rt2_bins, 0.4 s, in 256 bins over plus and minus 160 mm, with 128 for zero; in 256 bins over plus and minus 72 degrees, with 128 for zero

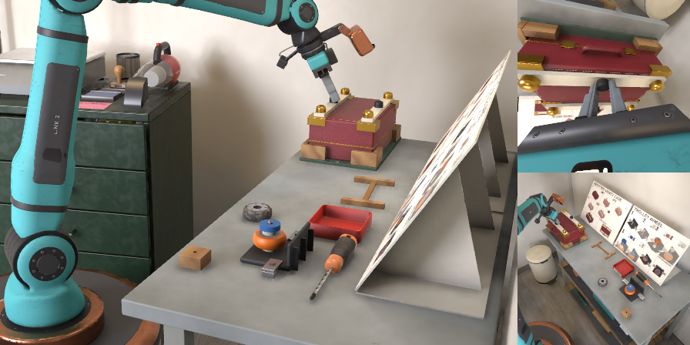R 316 703 935, 32 33 -89, -71 70 0, 20. Camera 1403 -650 1329, -67 67 -33, 70 71 1

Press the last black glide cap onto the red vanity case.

0 128 128 127 128 128 128 139
